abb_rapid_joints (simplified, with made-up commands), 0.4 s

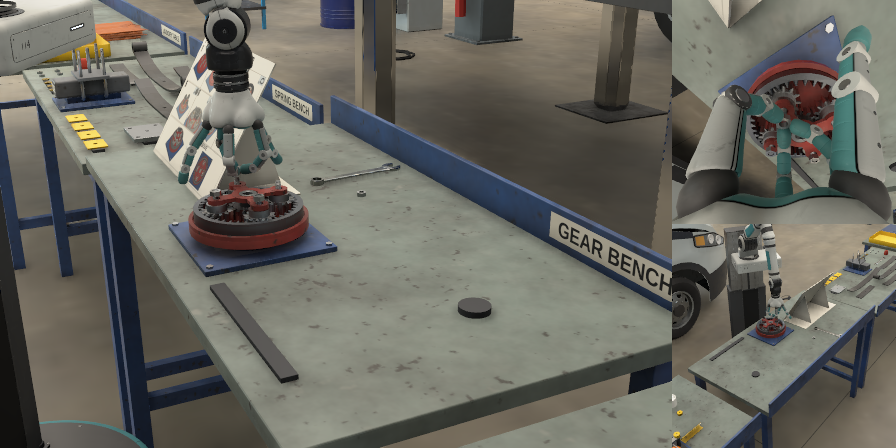R joints -10 40 123 0 16 59, 466 70 106, 1 0 -100, 66 -75 0, 14, tips 0 -15 132, 95 -31 143, 9 12 132, -9 13 132, -89 -29 145. Torso joints 864. Base. Camera 903 -1338 584, -17 91 -37, 98 18 -2
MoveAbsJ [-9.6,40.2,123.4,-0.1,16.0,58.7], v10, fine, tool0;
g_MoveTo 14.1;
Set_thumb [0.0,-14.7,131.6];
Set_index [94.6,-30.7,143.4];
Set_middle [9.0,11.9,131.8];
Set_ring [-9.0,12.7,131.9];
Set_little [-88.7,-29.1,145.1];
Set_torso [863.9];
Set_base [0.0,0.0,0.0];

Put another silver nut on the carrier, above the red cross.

MoveAbsJ [-9.4,40.3,123.3,0.0,16.0,58.4], v10, fine, tool0;
g_MoveTo 0.0;
Set_thumb [0.0,-11.1,129.7];
Set_index [99.5,-32.5,139.3];
Set_middle [6.8,9.0,129.7];
Set_ring [-6.2,8.6,128.9];
Set_little [-88.8,-29.2,145.0];
Set_base [0.2,0.0,0.0];
